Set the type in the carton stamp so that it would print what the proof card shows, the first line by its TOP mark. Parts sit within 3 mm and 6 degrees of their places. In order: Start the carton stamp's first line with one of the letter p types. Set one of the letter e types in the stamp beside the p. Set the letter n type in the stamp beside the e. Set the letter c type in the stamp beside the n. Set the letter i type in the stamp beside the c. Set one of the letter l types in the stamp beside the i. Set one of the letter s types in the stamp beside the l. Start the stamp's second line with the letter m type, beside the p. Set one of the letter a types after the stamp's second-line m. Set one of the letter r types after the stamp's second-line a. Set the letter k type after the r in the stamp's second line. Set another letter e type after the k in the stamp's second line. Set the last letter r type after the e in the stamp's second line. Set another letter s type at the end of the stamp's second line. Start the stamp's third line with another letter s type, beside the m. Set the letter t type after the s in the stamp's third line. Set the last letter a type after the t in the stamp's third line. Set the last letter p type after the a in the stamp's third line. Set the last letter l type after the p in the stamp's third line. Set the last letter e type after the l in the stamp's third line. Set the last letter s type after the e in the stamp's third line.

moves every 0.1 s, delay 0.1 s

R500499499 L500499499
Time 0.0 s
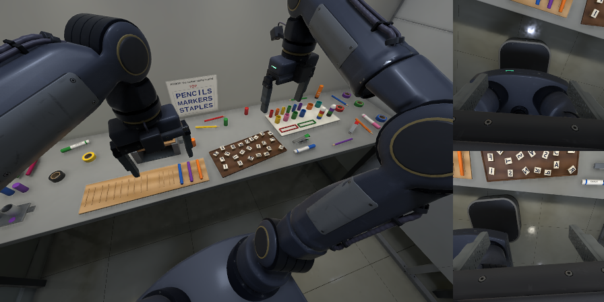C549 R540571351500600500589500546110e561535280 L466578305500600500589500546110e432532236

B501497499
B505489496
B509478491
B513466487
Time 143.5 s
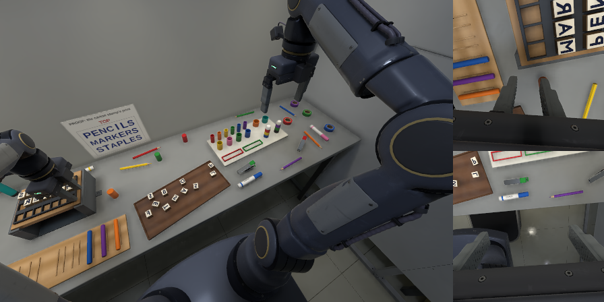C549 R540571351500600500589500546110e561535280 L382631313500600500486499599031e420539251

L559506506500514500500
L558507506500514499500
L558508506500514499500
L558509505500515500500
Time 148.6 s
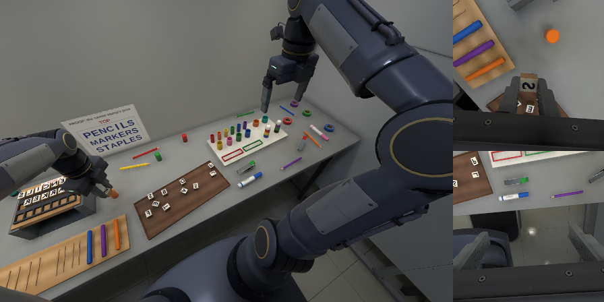C549 R540571351500600500589500546110e561535280 L394630313501600500504500600023e421538248

L438493491500484500500
L438494491500484500500
L439496491500484501500
L437497491500484501500
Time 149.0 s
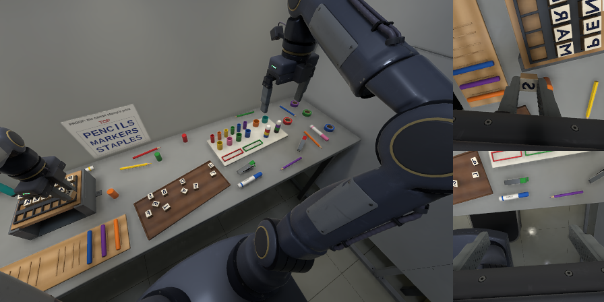C549 R540571351500600500589500546110e561535280 L367627309501600500480500598023e413543254

L437498491501485501500
L439500492501486500500
L445503492500489500500
L454507493500492501500
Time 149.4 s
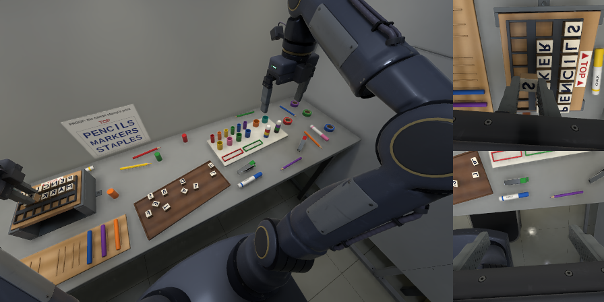C549 R540571351500600500589500546110e561535280 L340627306501600500459500591023e400554262

L471508496501495501500
L485507497
L494504499
hold
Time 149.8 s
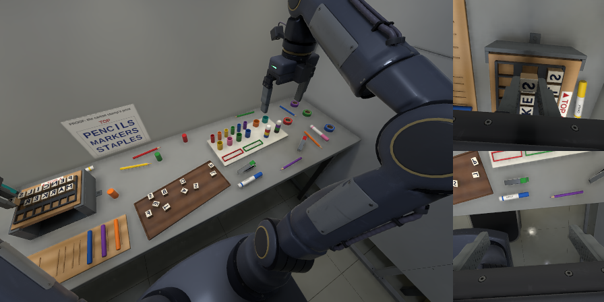C549 R540571351500600500589500546110e562535279 L329631304500600501453500588023e395560263

hold
hold
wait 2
L502499500
hold
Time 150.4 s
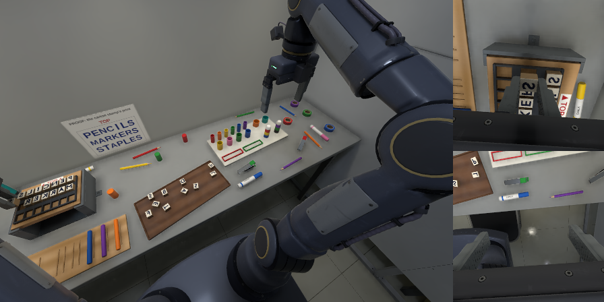C549 R540571351500600500589500546110e562535279 L329631304500600501454500589023e395560264

hold
L501499499
hold
L501500499
L501506499
L501512499
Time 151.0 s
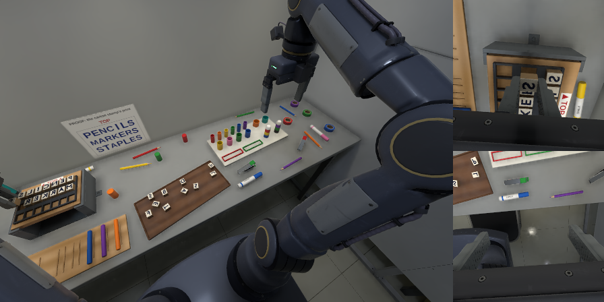C549 R540571351500600500589500546110e562535280 L329631304500600501454500589023e395560264

L500513499
L500512499
L501512499
L501512500
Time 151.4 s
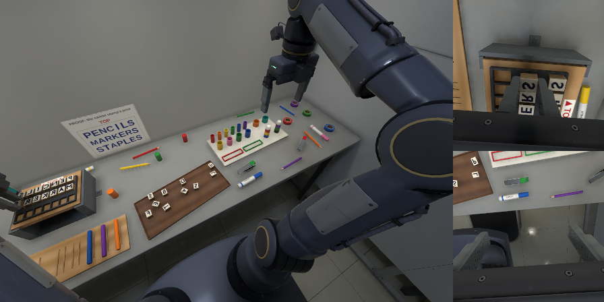C549 R540571351500600500589500546110e562535280 L329637304500600501453499589023e394561264

L501510499499500500500
hold
L501504499
L501501499
